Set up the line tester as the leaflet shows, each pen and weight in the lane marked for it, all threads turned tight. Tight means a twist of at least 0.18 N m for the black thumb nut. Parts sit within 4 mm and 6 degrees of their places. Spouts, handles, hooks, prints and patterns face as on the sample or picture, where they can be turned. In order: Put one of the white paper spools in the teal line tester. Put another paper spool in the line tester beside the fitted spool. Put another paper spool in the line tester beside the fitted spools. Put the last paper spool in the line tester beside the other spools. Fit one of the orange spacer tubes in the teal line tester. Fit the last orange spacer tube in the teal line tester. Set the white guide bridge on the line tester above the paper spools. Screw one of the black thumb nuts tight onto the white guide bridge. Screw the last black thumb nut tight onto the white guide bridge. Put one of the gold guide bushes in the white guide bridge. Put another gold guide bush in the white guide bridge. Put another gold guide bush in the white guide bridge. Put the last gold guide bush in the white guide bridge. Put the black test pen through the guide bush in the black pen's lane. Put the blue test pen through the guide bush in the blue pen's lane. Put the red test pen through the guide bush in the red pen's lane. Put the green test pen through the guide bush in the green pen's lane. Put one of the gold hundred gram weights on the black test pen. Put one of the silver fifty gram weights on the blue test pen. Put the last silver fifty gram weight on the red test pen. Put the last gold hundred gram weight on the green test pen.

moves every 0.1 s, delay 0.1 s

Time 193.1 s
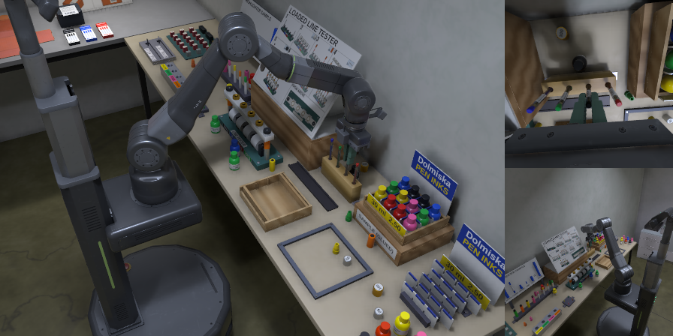C540 R570740541499600500545500411008e487641548

R499464500
R499451500
R497443502500499500500
R494441504500498500500
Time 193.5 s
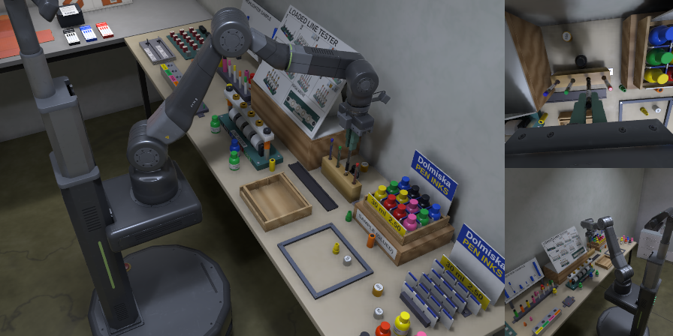C540 R570724541499600500545500411008e483638548

R486441509500493500500
R478445515500485500500
R467455522500474500500
R458467527500464500500
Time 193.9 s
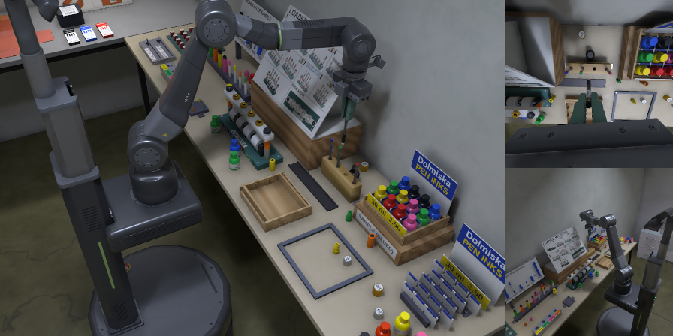C540 R563700545500600500559500419008e473631548

R452480531500456500500
R450491533500451500500
R450499534500449501500
R450503535500448501500
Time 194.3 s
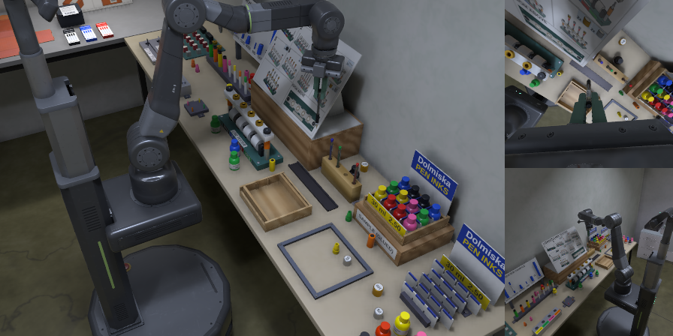C540 R543693559500600499596500473008e454623550

R451504536500448501500
R452504537500448500500
R454505539500448500500
R456505541500449500500
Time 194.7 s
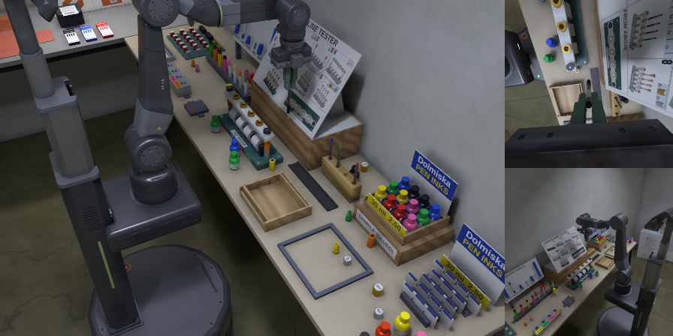C540 R523695575501600499587500548008e437618550

R458505542500449501500
R460505544501448501500
R462505546501448501500
R463505548500450501500
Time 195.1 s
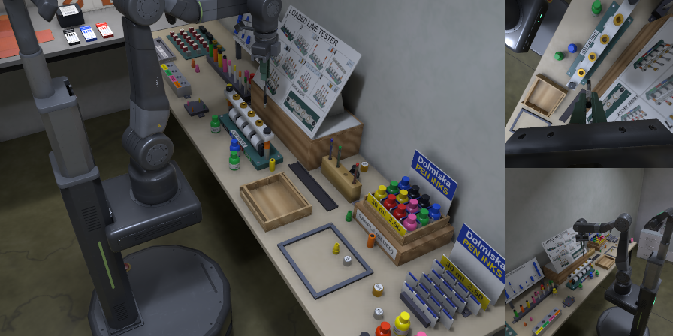C540 R505697593501600499529501596008e427617548

R465505550500454501500
R466506550501461501500
R468508548501472501500
R471509543501482500500
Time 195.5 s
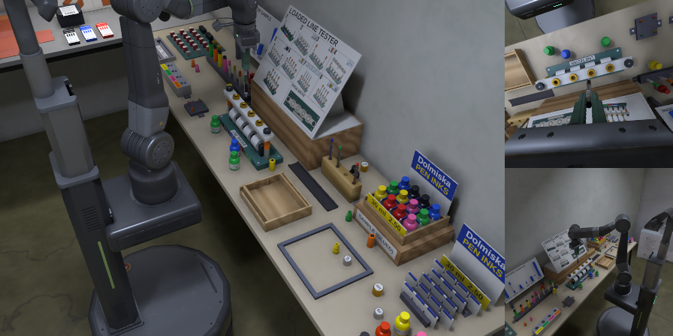C540 R491700612501600499471501596008e426617551

R479511531501491500500
R488511518501497500500
R496507508
hold
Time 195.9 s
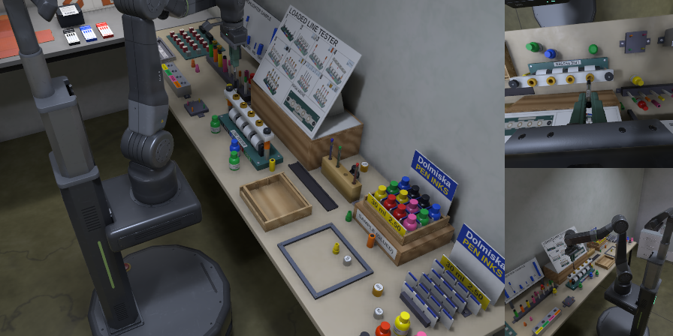C540 R482705626501600499455501589008e426618556

hold
hold
hold
R500500499
R501500498
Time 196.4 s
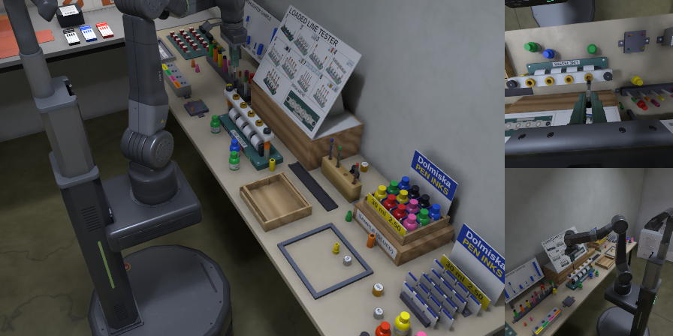C540 R482705626501600500455501589008e427618557

hold
hold
hold
R500507500500500501500
R500514500
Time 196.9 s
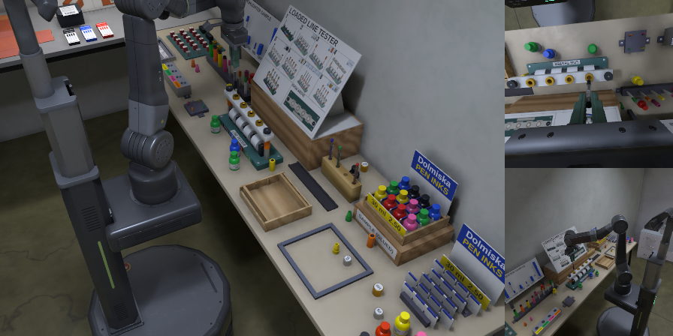C540 R482705626501600500455501589008e427618557

R500518500500500501500
R500519499
R500519499
R500518499
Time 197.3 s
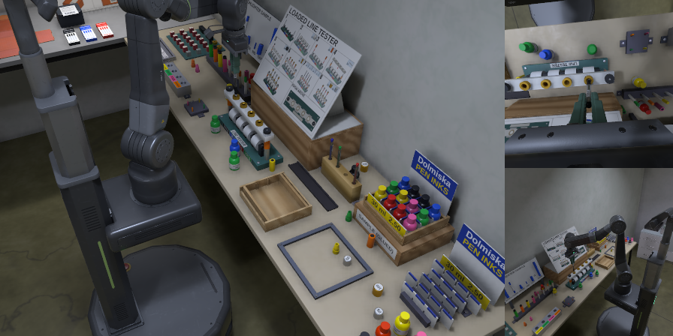C540 R482712626500600500455500589008e428618560

R500517500
R499517499
R499514499
R500510499
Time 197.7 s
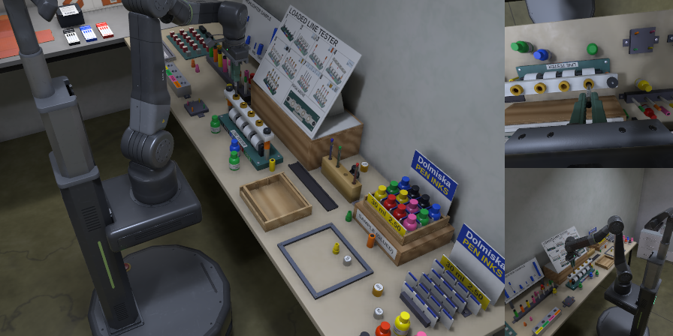C540 R482720626500600500455500589008e430619563

R500505499
hold
hold
R500501499500500500515
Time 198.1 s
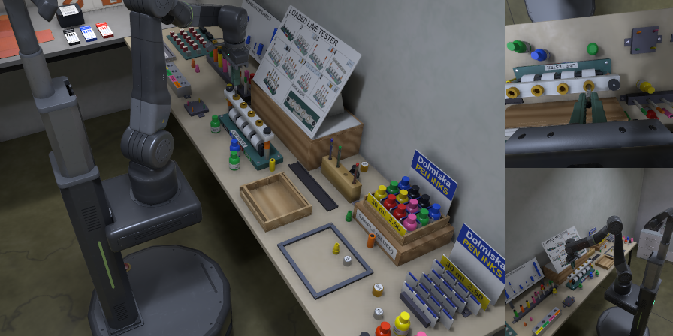C540 R482722626500600500455500589008e430619563

hold
hold
hold
R500495500
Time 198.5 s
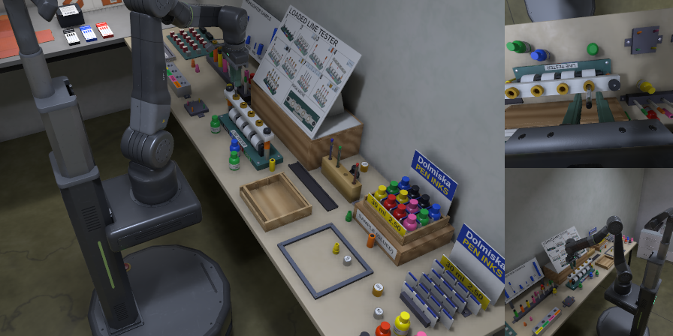C540 R482723626500600500455500589023e431619564

R500486500
R501476498
R502469495
R509471486500501501500
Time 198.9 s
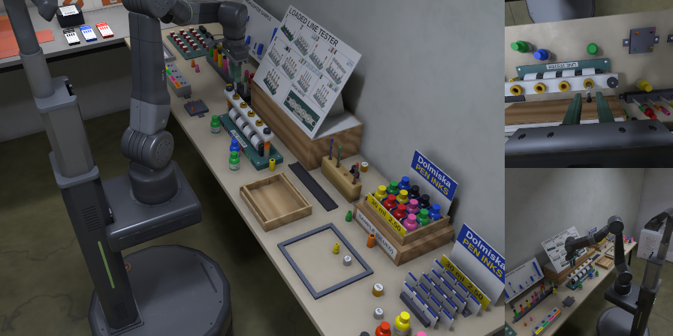C540 R482717626500600500455500589023e429619561

R518479473500503501500
R527487461500508501500
R532492454499514502500
R535496452499519503500
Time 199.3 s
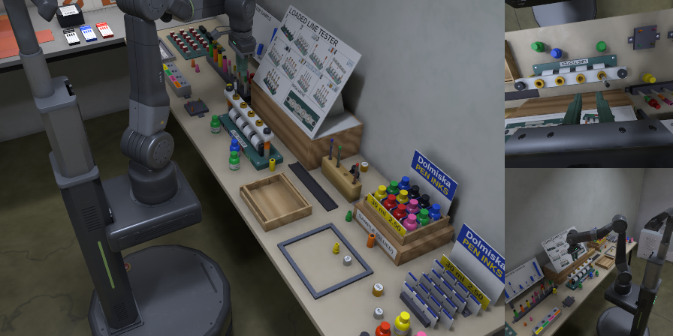C540 R489708616498600500460499592023e428618555

R536497452498522503500
R539497454498524503500
R541497457499525504500
R544498460500525504500
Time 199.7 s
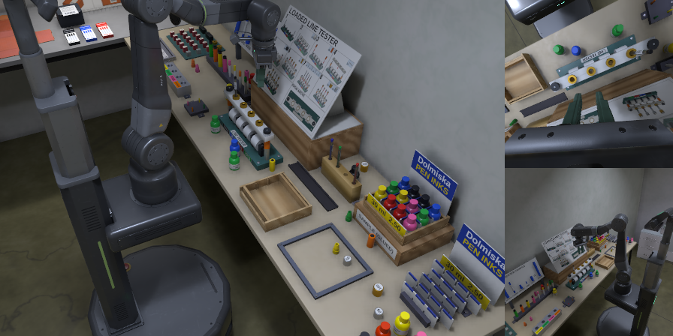C540 R505706596493600500490499600023e432618553

R546498463500525504500
R548498466500525503500
R550497468500525503500
R550499470501525503500
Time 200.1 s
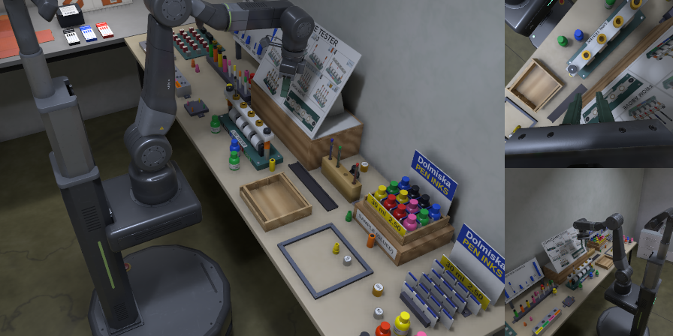C540 R525705580488599504527499596023e446621554

R551502472501524503500
R550509473501523503500
R547519475502521503500
R538530480502517502500
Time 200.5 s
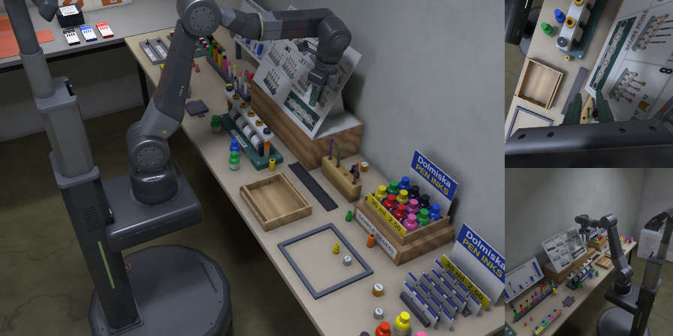C540 R547706567485598511560500580023e465628554

R526539486501512501500
R514538492500507500500
R505529497
R500516500
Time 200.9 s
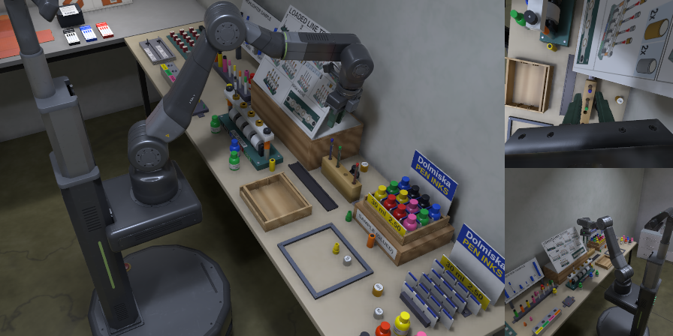C540 R560722561485598516574501567023e480636552

R499506500500500499500
hold
hold
hold
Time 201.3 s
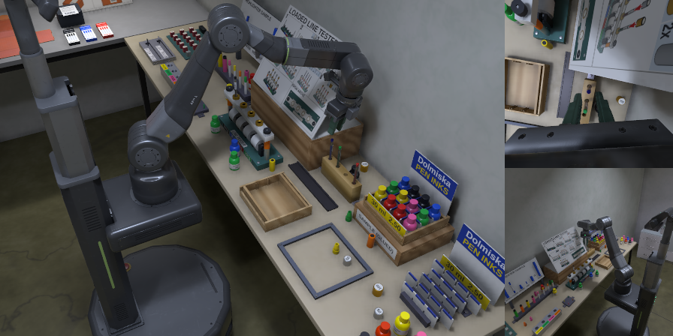C540 R560726560486598516575500567023e481637552

hold
R498499501
R497499501
R497499501
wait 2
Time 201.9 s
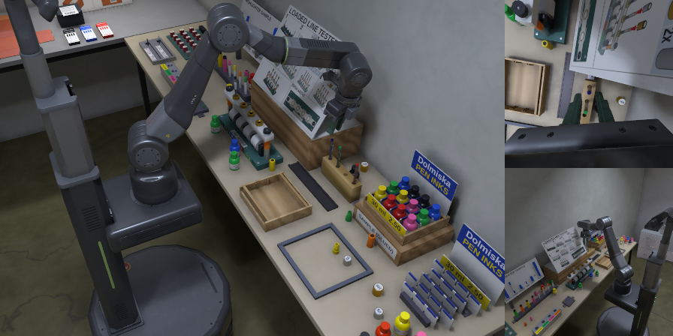C540 R560726561486598516574500567023e481636552

hold
R499509501
R500519501
R500527500
R499528500
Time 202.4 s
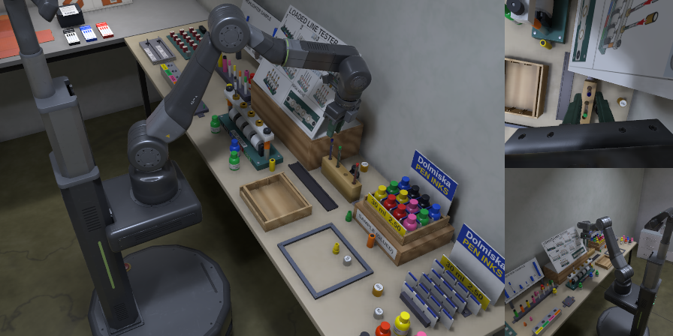C540 R560730561486598516574500567023e482638552

R499524500
R499516500
R499508500
hold
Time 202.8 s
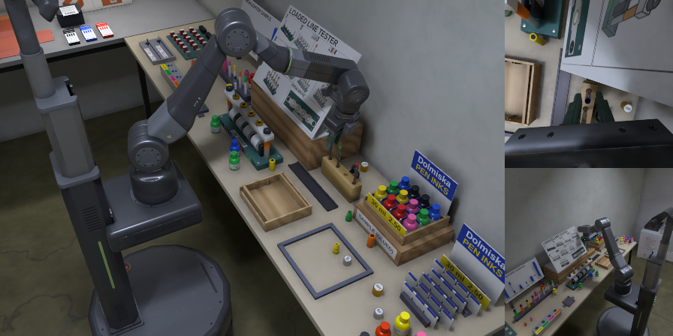C540 R560740561486598516574500567023e485640553

hold
hold
R499499500499500499497
hold
hold
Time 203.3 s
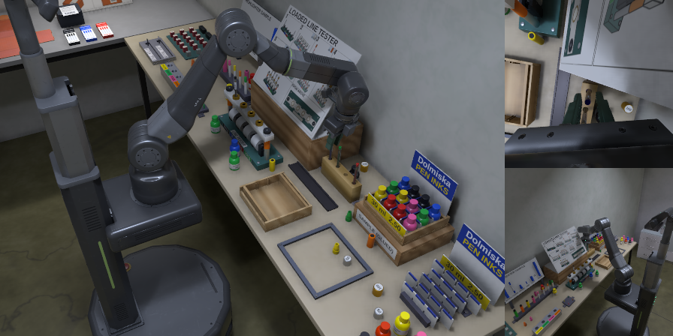C540 R560741561486598515574500567023e486640553

hold
hold
R499499500500500500497
hold
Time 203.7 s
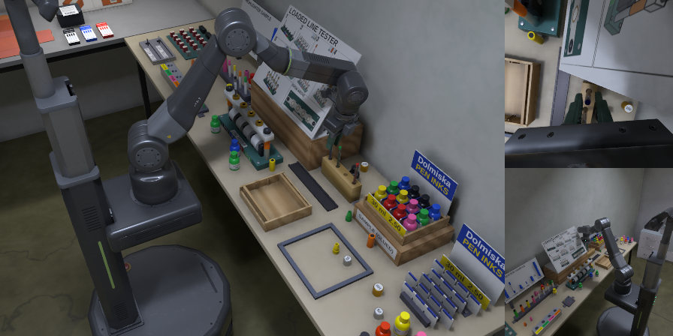C540 R560741561486598515574500567020e485640553

R499499500500500500497
hold
R499499500500500500497
hold
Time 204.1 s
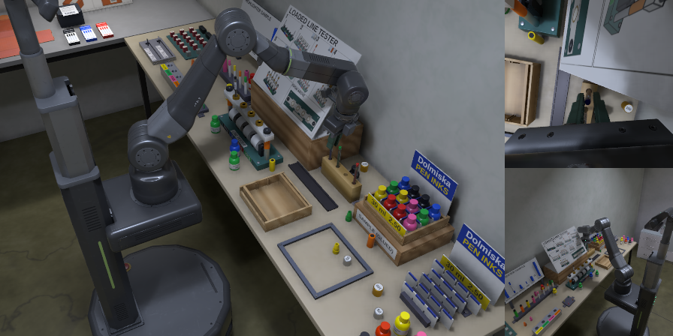C540 R560741561486598515574500567014e485640553

R499499500500500500497
hold
hold
R499495501
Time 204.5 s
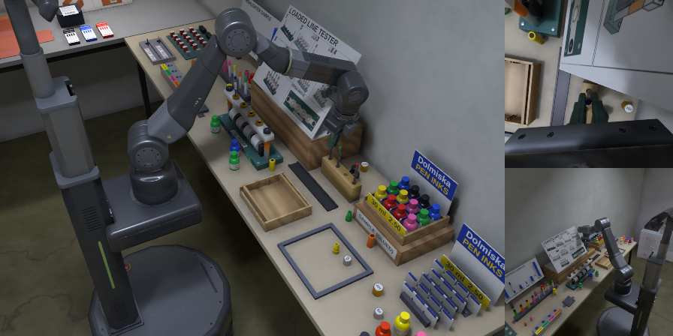C540 R560741561486598515574500567009e486640553

R499486501501500500497
R499472501501500500506
R499456501
R498445501500501499500
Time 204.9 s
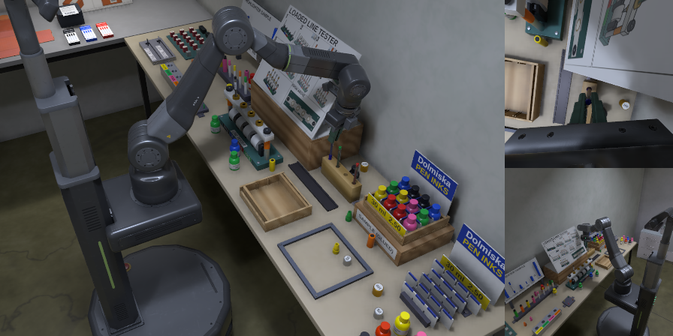C540 R560733561486598515574500567008e484639553

R496440502500502499500
R491438504500508500500
R487439507500519500500
R481444510501532500500
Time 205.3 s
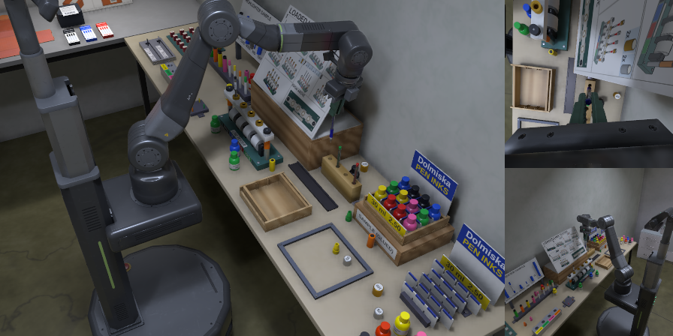C540 R558707562488598516580500560009e475633552

R474453513501544500500
R466465516500550500500
R460479519500552500500
R458492520501553500500
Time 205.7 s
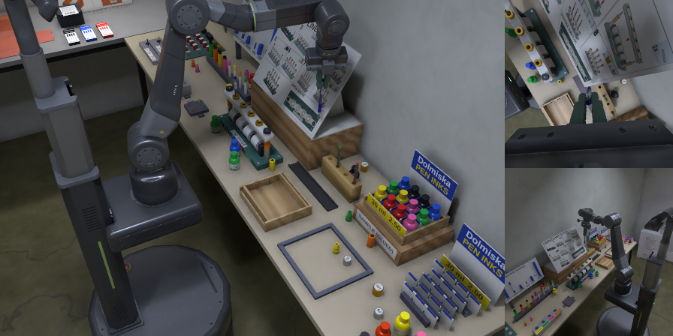C540 R546689568501598521600499498009e456623550

R457502520501553500500
R458506520500552500500
R459507521500550500500
R461508522501548500500
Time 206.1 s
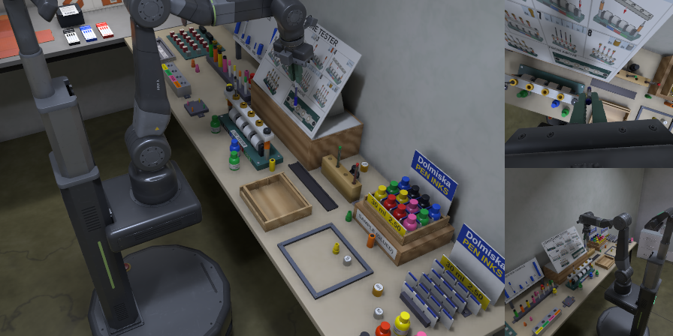C540 R528690577516598514570498429009e432617547

R463508522501548500500
R465508524501548500500
R466509526501549500500
R467509528501549500500
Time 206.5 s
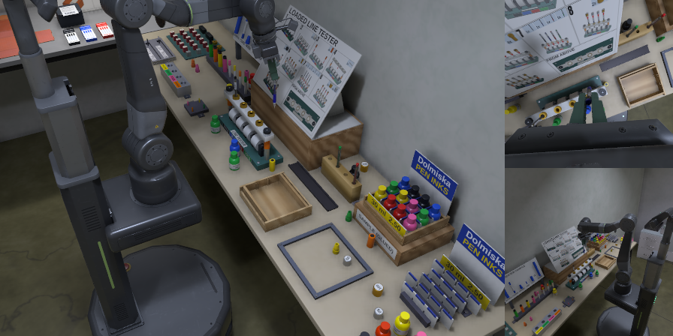C540 R512694587523597500507499400009e421616543

R466510532501548500500
R466511537501548500500
R466513539501540500500
R468515539501529501500
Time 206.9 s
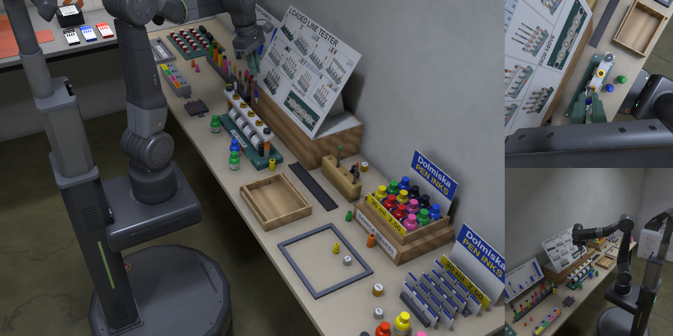C540 R498698602519597486441500419009e423616547

R475516530501517501500
R485515519501508500500
R493510509
hold
